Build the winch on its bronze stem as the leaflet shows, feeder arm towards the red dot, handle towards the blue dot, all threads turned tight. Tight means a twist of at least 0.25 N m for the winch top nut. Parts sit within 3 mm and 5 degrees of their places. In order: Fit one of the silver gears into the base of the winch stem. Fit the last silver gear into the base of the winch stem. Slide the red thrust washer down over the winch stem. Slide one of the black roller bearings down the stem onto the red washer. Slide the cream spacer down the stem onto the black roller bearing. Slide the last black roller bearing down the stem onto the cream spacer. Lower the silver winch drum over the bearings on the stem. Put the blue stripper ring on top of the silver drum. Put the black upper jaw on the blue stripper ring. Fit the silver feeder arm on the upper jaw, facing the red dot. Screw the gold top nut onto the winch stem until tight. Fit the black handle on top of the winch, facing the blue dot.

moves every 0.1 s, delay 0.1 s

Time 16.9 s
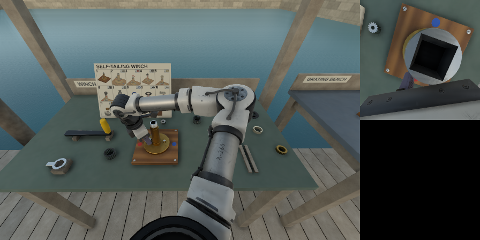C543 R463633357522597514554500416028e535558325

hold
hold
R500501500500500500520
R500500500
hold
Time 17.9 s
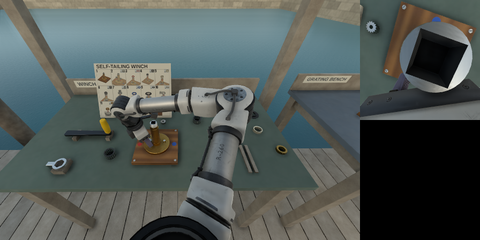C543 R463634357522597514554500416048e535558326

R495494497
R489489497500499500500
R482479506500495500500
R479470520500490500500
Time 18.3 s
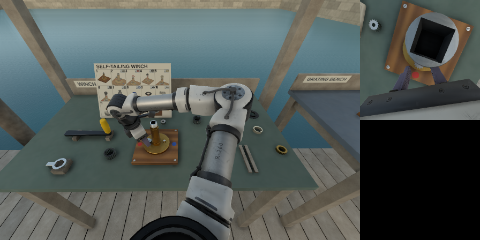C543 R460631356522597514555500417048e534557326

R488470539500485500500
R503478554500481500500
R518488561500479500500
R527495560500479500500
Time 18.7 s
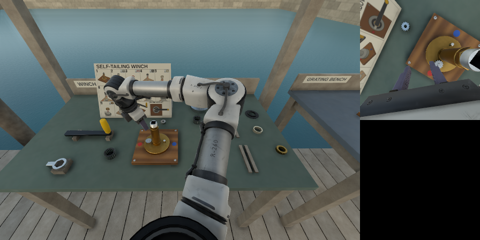C543 R457620373518597518572500431048e529554327

R534505555501478501500
R538514549501478501500
R534525535501480500500
R525531521501483500500
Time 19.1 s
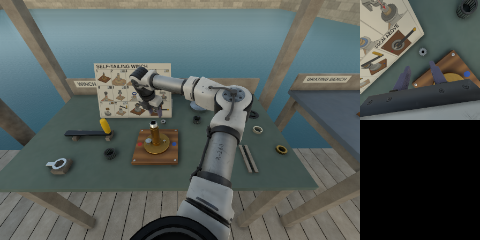C543 R470623395511597522590500455048e534559326

R513528509501488500500
R506519504501494500500
R501510500
hold
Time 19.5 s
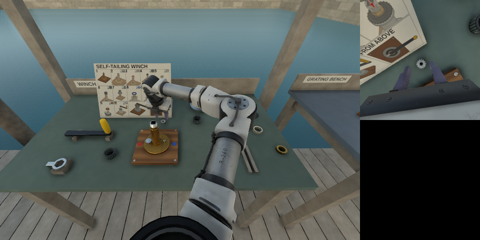C543 R475633398508597525595500469048e539565325

R500501500500500500500
hold
hold
R500505500
R500511500
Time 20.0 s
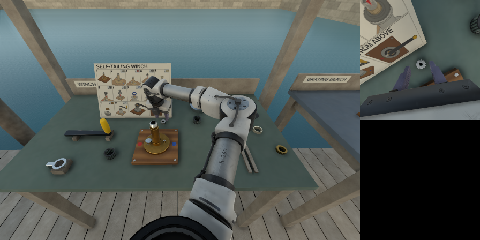C543 R475633398508597525595500469048e539566325

R500516499
R500517499
R500515500
R500510500
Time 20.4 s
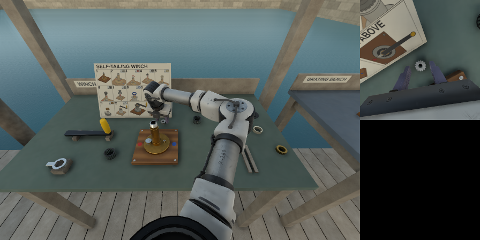C543 R475640398508597524595500469048e539568326

R500505500
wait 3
R500500500500500500460
R500500500500500500460
R500500500500500500460
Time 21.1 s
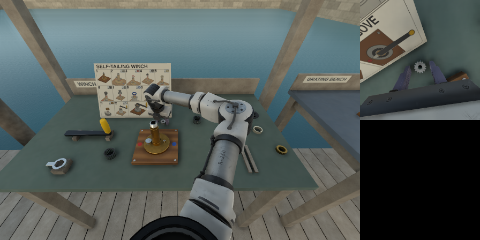C543 R476642398508597525595500469048e539570326

hold
R500500500500500500460
R500500500500500500471
hold
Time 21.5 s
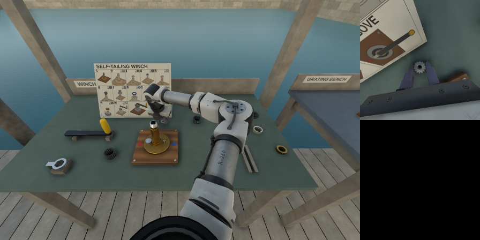C543 R476642398508597525595500469029e539570326

hold
R500496500
R500489500
R501476498500496500500
R504462496500489500500
R508455489500480500500
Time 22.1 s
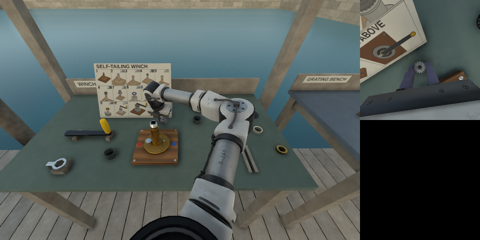C543 R476637398508597525596500471029e539568325

R512457480500472500500e529485479
R515466470500467500500
R516477462500465500500
R516487455500465500500
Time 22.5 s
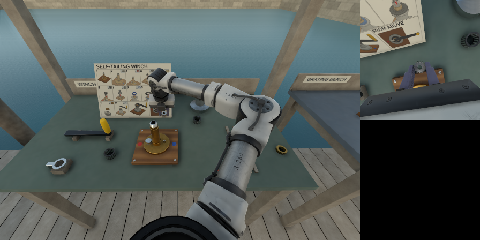C543 R479622392500596526600500500029e550561317

R516494449499465500500
R515502445499464500500
R513509444499464500500
R507517451499467500500
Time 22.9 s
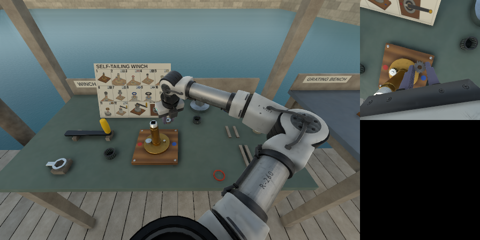C543 R486617371487596523585499553029e566562303

R501522463499472500500
R497523478499479500500
R495519490499486500500
R496512497500493500500
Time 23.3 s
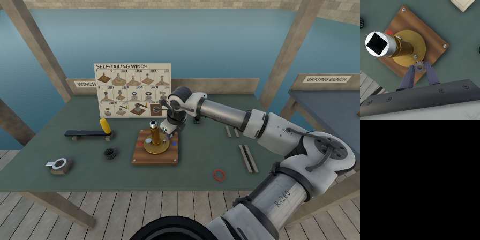C543 R488623356480597516560499580029e574569294

R498506500500497500500
hold
hold
hold
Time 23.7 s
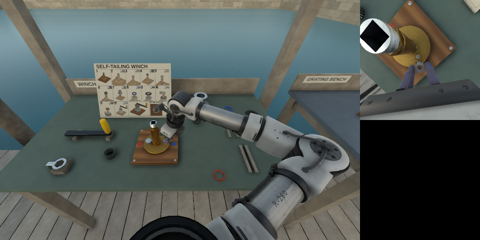C543 R487628354478597513552500586029e574572295

R495500502
R491500505
R488501507
R489502506
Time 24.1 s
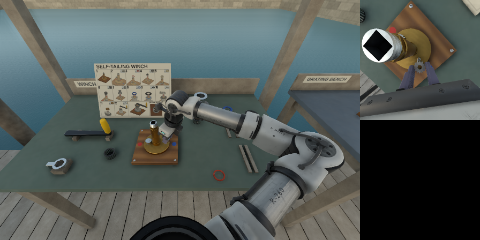C543 R484628355478597513552500586029e573571297

R491503504
R495503503
R498504502
R500505501
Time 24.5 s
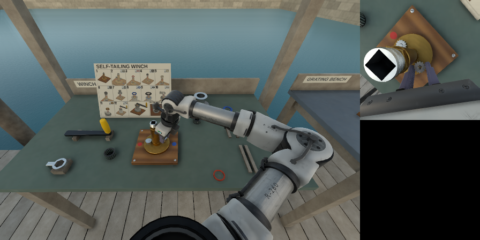C543 R481629357478597513552500585029e570572300

R500506500
R500507499
R500507499
R500508500
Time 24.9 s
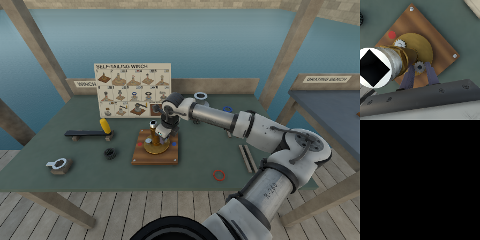C543 R481632357478597513552500585029e570573300

R500508500
R500507500
R500505500
hold
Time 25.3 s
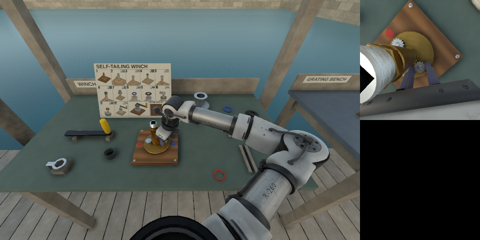C543 R481634357478597514552500586029e570574300

hold
R500501500500500500537
R500500500
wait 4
R500499500
R501498500
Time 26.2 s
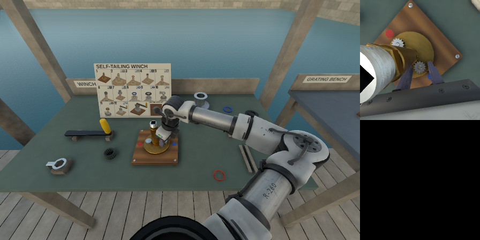C543 R481634357478597514552500586047e570574300

R504493498
R509486496500499501500
R521474493501494502500
R533466490501488503500
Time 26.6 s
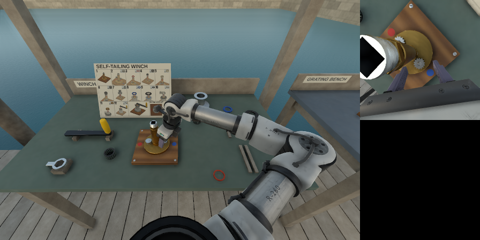C543 R484630356477596513551500586066e571573298

R545466486502479505500e526507455
R553473482502473507500e525520451
R557484478502469508500
R558492473501467509500
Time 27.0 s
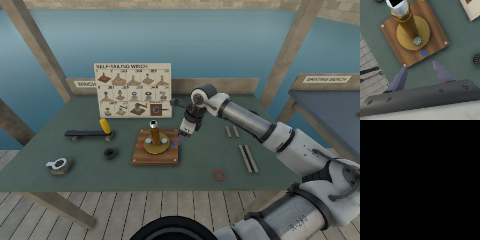C543 R503618350467594508523500597066e581575282

R556501466500465510500
R555508460499464510500
R550517455497464509500e505521466
R545524453496464509500e505500468
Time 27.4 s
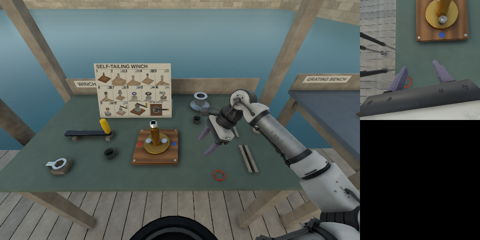C543 R525618336455589489474499597066e586587264

R534530459496468507500e504484478
R523531469496474506500e503479488
R512527482496482503500e501485500
R506519492497490502500e500492504
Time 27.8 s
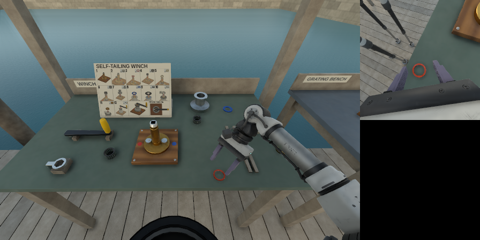C543 R538629321455583466438499578066e588584254

R502510497499495500500
hold
hold
hold
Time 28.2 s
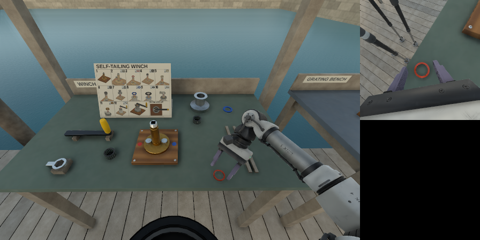C543 R539634319458582461433500574066e588583255

R500505500
R501512500
R501517500
R501517500
R500514500
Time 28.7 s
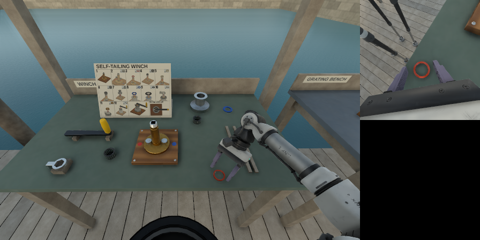C543 R539638319458582461433500574066e588585255

R500510500
hold
R500502500
hold
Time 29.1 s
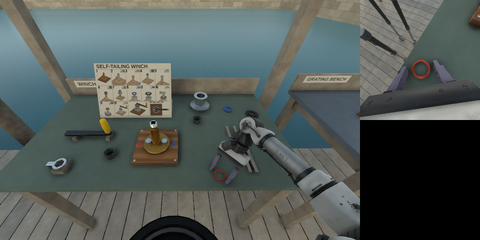C543 R539642319458582461433500574066e588587255

hold
R500500500500500500460
R500500500500500500460
R500500500500500500460
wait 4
R500500500500500500460
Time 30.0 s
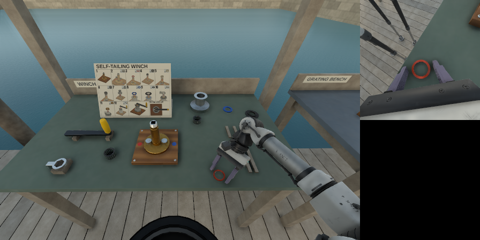C543 R539642319458582461433500574057e588587255

R500500500500500500490
R500500500500500500490
R500496500500500500490
R499489501
R494476503500501500500
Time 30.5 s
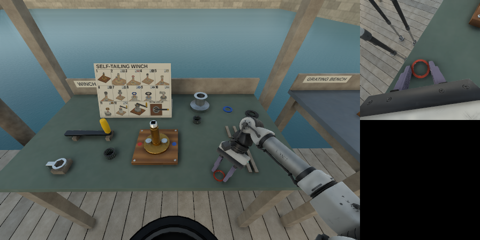C543 R539641319458582461433500574046e588587255

R486462507500503500500
R476453513500506500500
R466451519500508501500
R457455524500509501500e495476527
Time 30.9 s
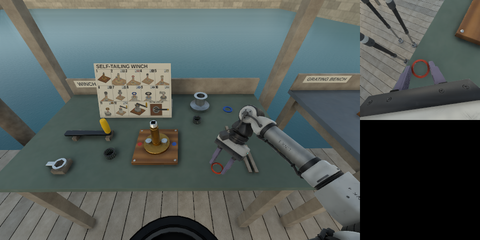C543 R534628322456582463436500577046e588580258

R451460526500509501500e492476533
R448464528500510500500e490478535
R446468529500511500500e487479537
R445471531500511501500e484478538
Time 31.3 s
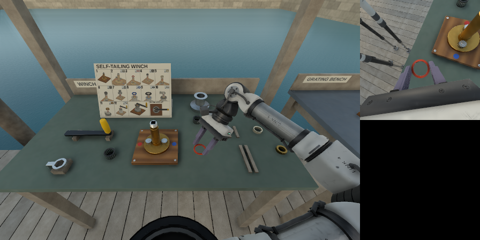C543 R515611332452582469446500584046e585571271

R444474531500511501500e481480539
R443477532500511501500e478482540
R442481532501512500500
R446486531501512500500
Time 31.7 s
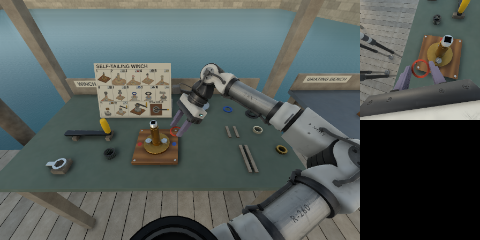C543 R492600345448582476460501592046e577562287

R453494527501512500500
R466502521500511501500
R480508513500508501500
R492509506500505500500
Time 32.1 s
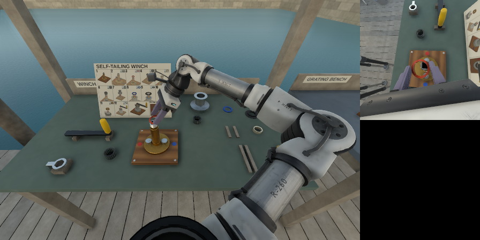C543 R473596355445582485475500597046e568557299

R498506502501502500500
hold
hold
hold
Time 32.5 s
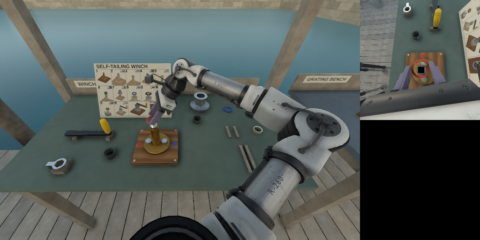C543 R471599357444582488479500598046e567557300

hold
R501503500
R502507500
R502510500
R501511500
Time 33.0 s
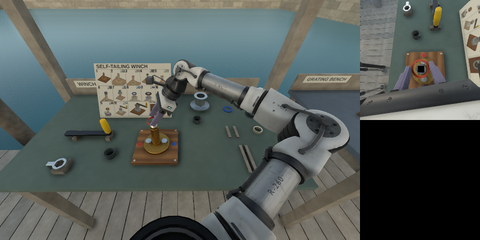C543 R471601357444582488479500598046e567558300

R501512500
R500513500
R500513500
R500514500e500503501
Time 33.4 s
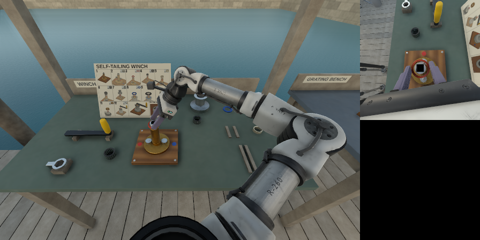C543 R471606357444582488479500598046e568560300

R500516500e500503501
R500518500
R500523500
R500528500
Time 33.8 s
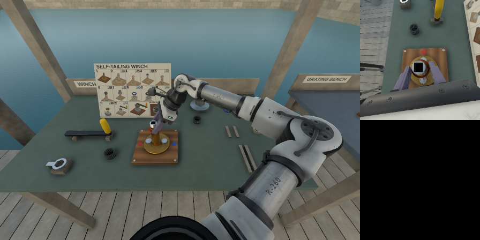C543 R471613357444582488479500598046e568562300

R500530500
R500529501
R500525501
R500521500
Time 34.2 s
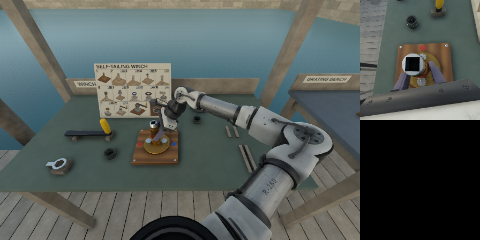C543 R471624357444582488479500598046e569568301

R500516500
R500512500
hold
hold
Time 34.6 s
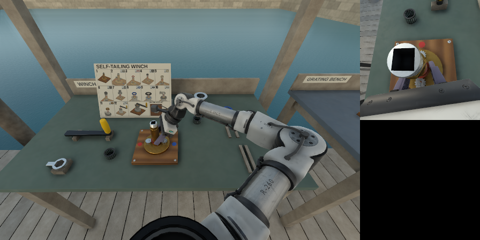C543 R471630357444582488479500598046e569572302

R500501500500500500520
R500500500
hold
hold
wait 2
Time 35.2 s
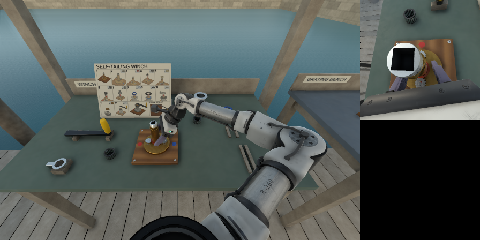C543 R471630357444582488479500598059e569572302

R500499500
R501498500
R503492500
R506482501
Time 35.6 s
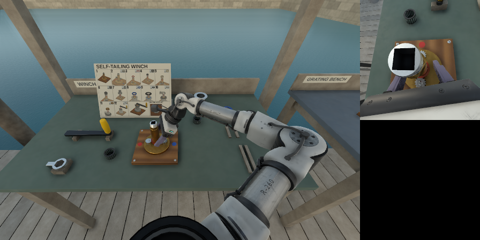C543 R471630357444582488479500598066e569572302

R510465502
R513451503
R509441501e499470493
R497441498
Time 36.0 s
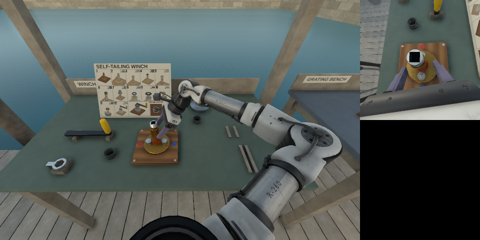C543 R476614358444582488479500598066e570567299

R471460492
R447485487
R433506483
R432516482e468490530
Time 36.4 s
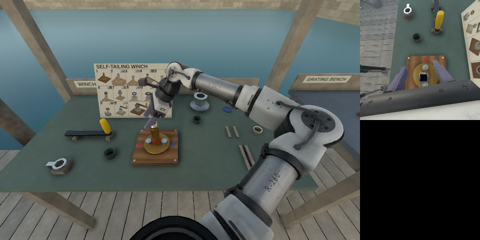C543 R462601354444582488479500598066e565557302

R434523483
R436528484500501500500
R439535485
R444539486
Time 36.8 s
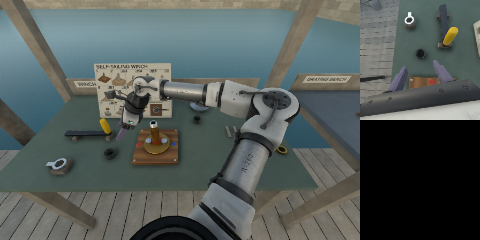C543 R435610347444582488479500598066e551554314

R456541489
R469540492
R484532496
R494521499
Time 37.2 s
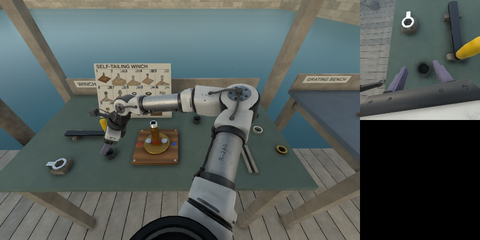C543 R419626343444582488479500598066e537557324

R499510500
R500504500
hold
hold
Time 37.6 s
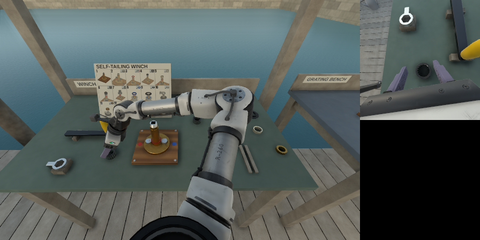C543 R418630343444582488479500598066e535559326

R501506502
R502513503
R502519503
R502519502
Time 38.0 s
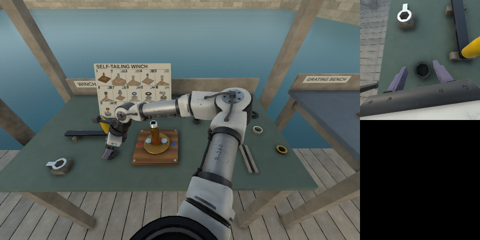C543 R419633344444582488479500598066e535560326

R501516501
R500512500
R500506500
hold
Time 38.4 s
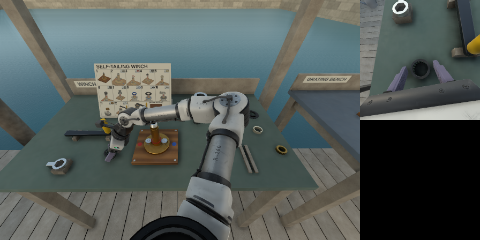C543 R419640344444582488479500598066e535564327

R500500500
hold
R500500500500500500460
R500500500500500500460
R500500500500500500460
R500500500500500500460
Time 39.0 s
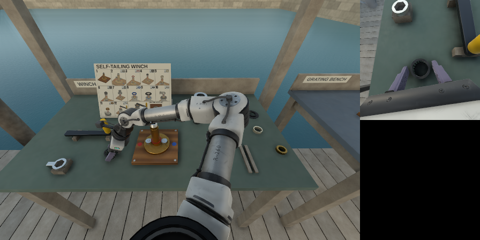C543 R419640344444582488479500598053e535564327

R500500500500500500460
R500500500500500500490
R501499500500500500490
R503494500500500500490
R506485501
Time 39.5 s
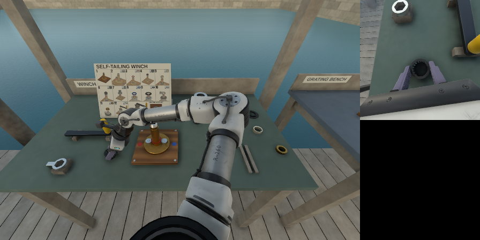C543 R419639344444582488479500598046e535564327

R514472503500499500500
R522461505500498500500
R530455507500497500500
R535453508500496500500
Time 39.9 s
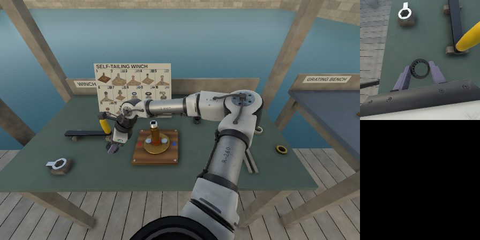C543 R426627345444582488478500598046e540560323

R539454510499495500500
R542457511499494500500e525491479
R545460512500494500500e523494480
R547462512500493500500e521497481
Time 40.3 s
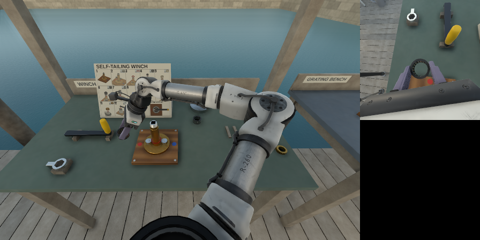C543 R442609350445582484471500596046e551557315

R549466512500492500500e519500483
R550471513499492500500e516501485
R547481512499492500500e512503489
R540492510500492500500
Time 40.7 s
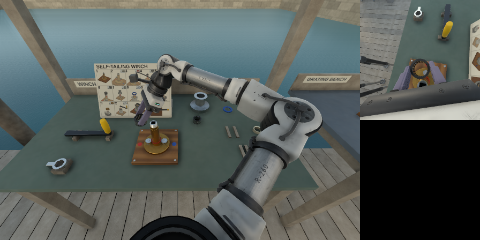C543 R462595355447582478462500592046e559556308

R525503507500494500500
R512509504500496499500
R504508501
hold
